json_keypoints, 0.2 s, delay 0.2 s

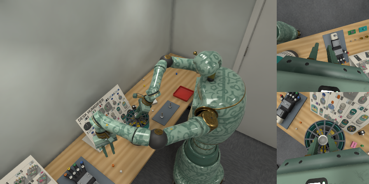R 477 170 261, 47 22 -85, 43 -90 1, 31. L 518 502 321, -22 26 -94, 74 67 1, 28. Base. Camera 169 930 1251, 25 -67 -69, -95 -30 -6
{"right": {"points": [420.3, 143.8, 363.4, 466.2, 192.6, 260.7, 488.2, 146.9, 261.3]}, "left": {"points": [544.9, 471.2, 433.5, 536.1, 518.6, 320.9, 500.3, 485.9, 320.4]}, "base": [0.0, 0.0, 0.000]}

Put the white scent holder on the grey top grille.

{"right": {"points": [420.8, 144.2, 349.3, 472.3, 178.9, 246.2, 481.2, 160.5, 246.4]}, "left": {"points": [545.4, 471.4, 433.1, 536.6, 518.7, 320.6, 500.8, 486.0, 320.1]}, "base": [0.0, -0.1, 0.000]}
